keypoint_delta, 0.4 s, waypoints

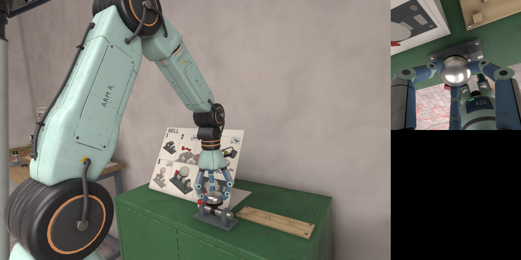R 39 298 674, 0 100 1, 4 1 -100, 52, tips 0 -34 147, 28 18 146, -31 16 146. Base. Camera 387, -1 13 99, 100 7 0

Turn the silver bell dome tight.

R500499500533500493468500505t500499500i501501500m499500500 B500500500
